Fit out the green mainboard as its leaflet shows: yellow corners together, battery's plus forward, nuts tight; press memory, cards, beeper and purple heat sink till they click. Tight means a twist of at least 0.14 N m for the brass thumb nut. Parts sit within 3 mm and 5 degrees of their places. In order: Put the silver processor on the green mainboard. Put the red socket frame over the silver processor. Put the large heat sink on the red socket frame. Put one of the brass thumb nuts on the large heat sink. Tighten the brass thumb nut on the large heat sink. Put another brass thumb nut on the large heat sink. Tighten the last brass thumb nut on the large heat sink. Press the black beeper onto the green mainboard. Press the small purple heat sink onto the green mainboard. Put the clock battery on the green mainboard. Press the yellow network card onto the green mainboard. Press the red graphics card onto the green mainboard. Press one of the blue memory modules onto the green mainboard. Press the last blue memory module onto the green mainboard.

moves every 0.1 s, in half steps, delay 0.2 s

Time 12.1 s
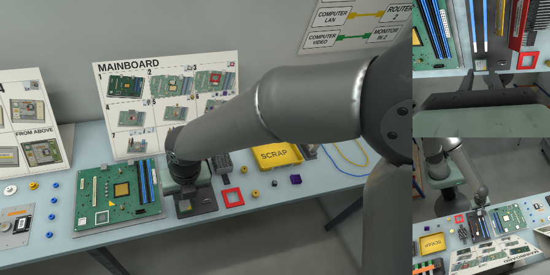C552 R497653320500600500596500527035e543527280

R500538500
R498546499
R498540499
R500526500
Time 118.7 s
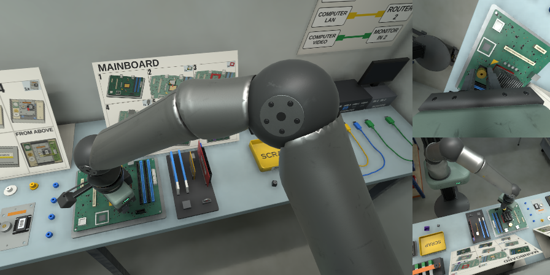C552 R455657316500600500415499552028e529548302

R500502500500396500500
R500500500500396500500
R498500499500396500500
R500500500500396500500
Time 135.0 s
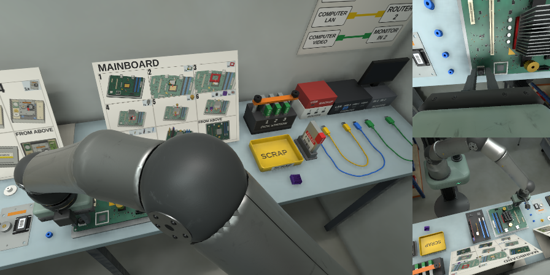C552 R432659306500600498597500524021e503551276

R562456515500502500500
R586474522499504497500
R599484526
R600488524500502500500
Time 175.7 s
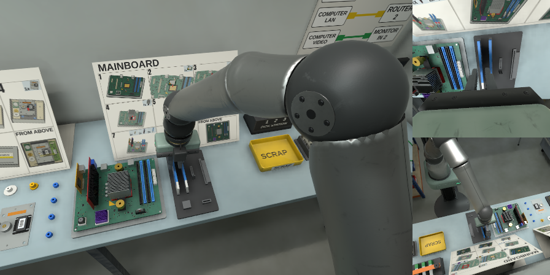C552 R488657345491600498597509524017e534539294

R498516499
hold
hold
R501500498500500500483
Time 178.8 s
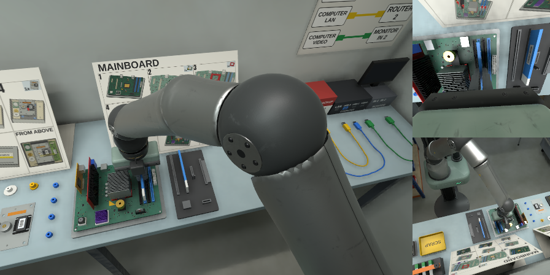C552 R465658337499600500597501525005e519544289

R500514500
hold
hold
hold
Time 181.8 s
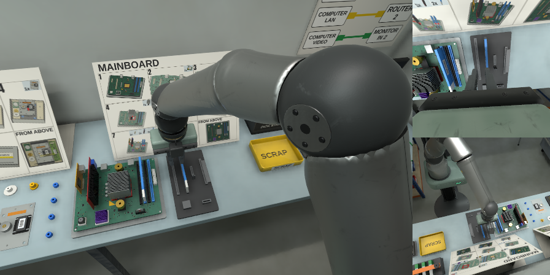C552 R492649346503600501597497524017e533535288

R504504501
hold
hold
hold
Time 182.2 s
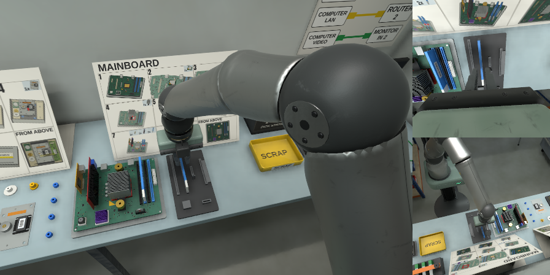C552 R494651347504600501597496524017e533536289

R500512500
R502524501
R502536501
R502542501
R502538501
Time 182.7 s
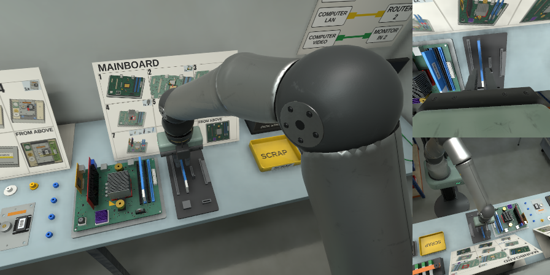C552 R494654347504600501597496524017e531538291

R500528500
R500516500
hold
hold
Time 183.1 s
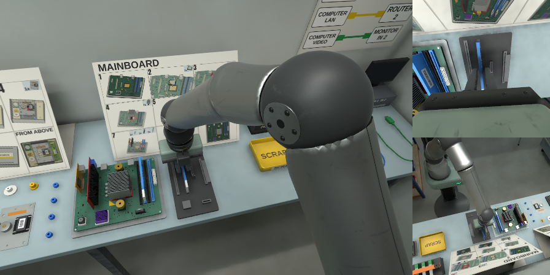C552 R494662347504600501597495524017e529541294

R500498500500500500483
R500500500
hold
hold
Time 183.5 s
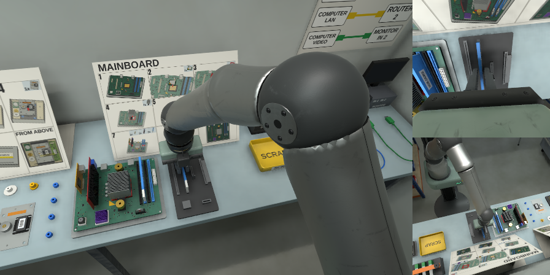C552 R494662347504600501597496524005e529541294

hold
hold
R500490500
R497476498
R483458493
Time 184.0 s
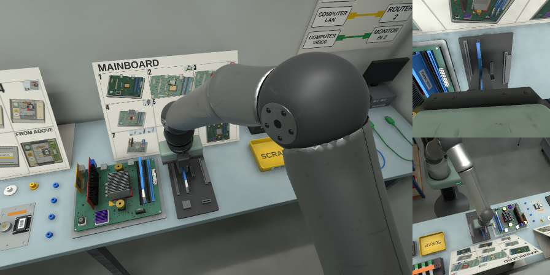C552 R494661347504600501597495524005e530540293

R465450488501500503500
R436462476
R414480466499500504500
R413496468499500504500
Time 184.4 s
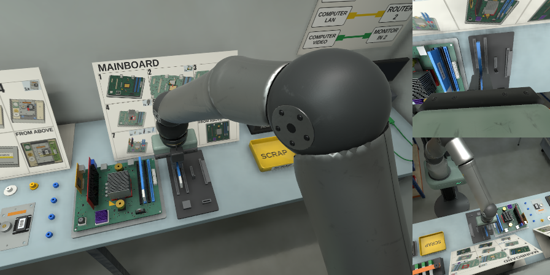C552 R486652344503600501597497524005e529537289

R430506475499500504500
R458516486498498503500
R486524495
R499516502
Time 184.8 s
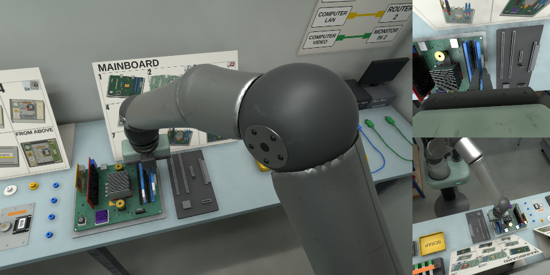C552 R471653338501600500597499525005e523541288

R500506500
hold
hold
hold
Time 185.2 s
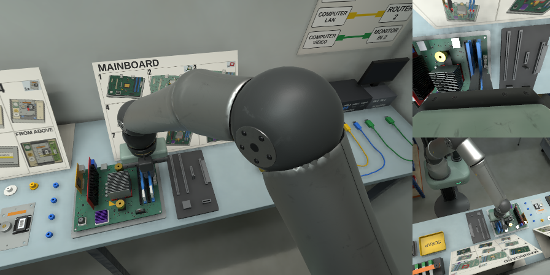C552 R471655338500600500597500525005e522542288

R500504500500502500500
R500508500
R500510500
R500510500
R500510500
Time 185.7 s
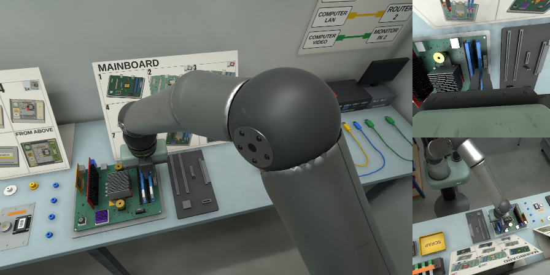C552 R471657338500600500597500524005e522542289

R500512500
R500512500
R500514500
hold
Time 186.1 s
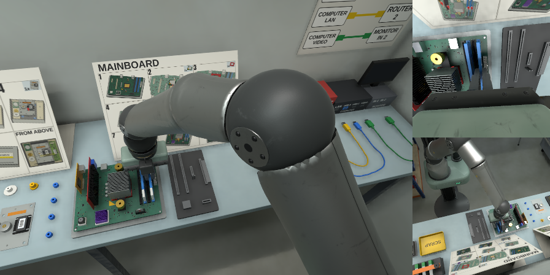C552 R471659338500600500597500524005e521543289

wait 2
R500510500
R500504500
R500500500
R500496500
hold
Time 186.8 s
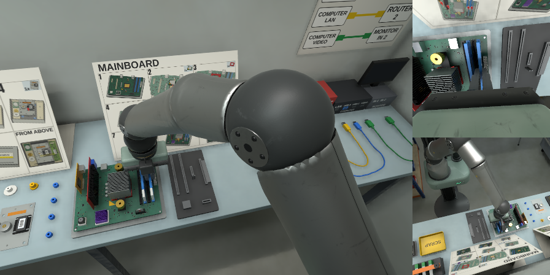C552 R471659338500600500597500524005e521543289

hold
hold
R500496500500500500514
R500496500500500500508
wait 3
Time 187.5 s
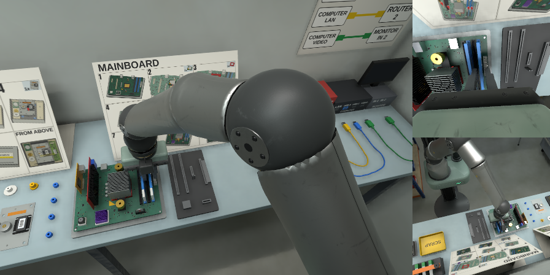C552 R471658338500600500597500524013e521543289

hold
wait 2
R500488500
R500474500
R501450498
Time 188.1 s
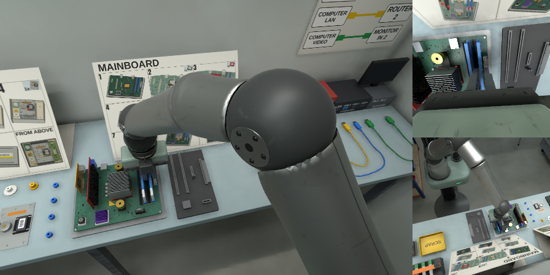C552 R471657338500600500597500524013e522542289

R505430496
R514414490
R526412484
R541418475
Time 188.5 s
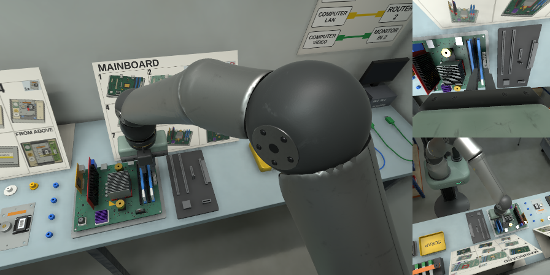C552 R472642337500600500597500524013e527535284

R556428468500500500540
R567442461500500500540
R573458456499500497539
R568474459
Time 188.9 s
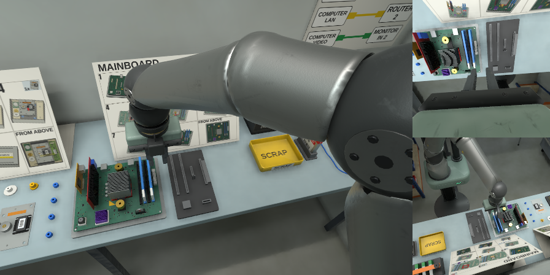C552 R484626330499600500597500524051e540525273

R558488464500500500500
R541498475
R524504485
hold
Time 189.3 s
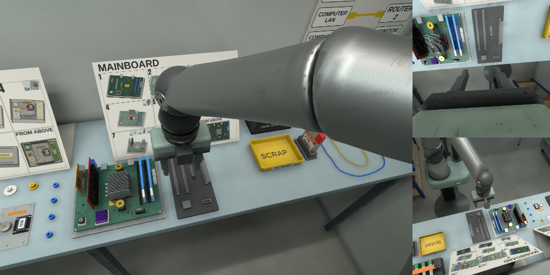C552 R497623322500600501597500524060e549519263

hold
R500500500
hold
hold
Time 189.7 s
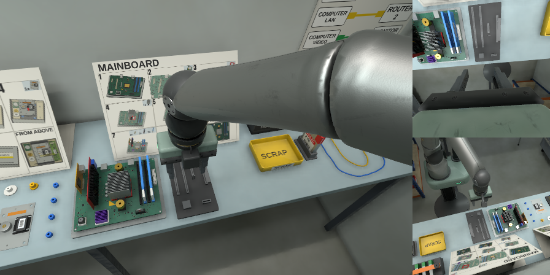C552 R498623322500600501597500524060e550519263

hold
hold
hold
hold
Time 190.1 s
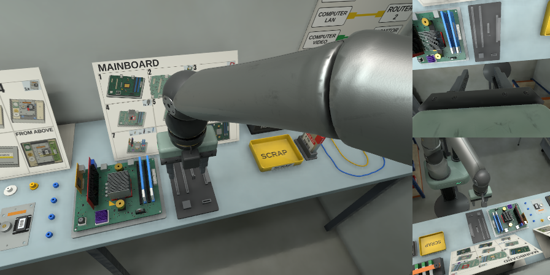C552 R498623322500600501597500524060e550519263

hold
hold
hold
hold
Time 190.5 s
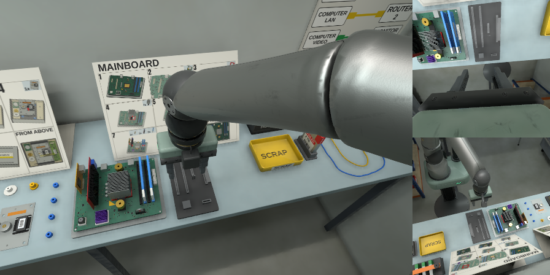C552 R498623322500600501597500524060e550519263

done
